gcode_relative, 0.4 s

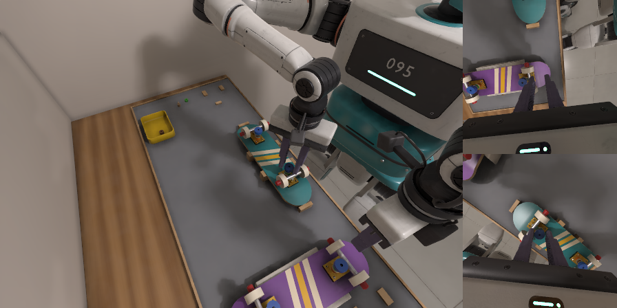R 310 -58 93, 0 0 -100, 40 -92 0, 29. L 343 172 143, 0 -1 -100, -99 15 0, 23. Base. Camera 621 144 588, -33 -51 -79, -82 57 -2

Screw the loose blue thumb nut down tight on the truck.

T1 G91 G1 X0.0 Y0.0 Z0.0 A0.0 B0.0 C-0.1 S0.0
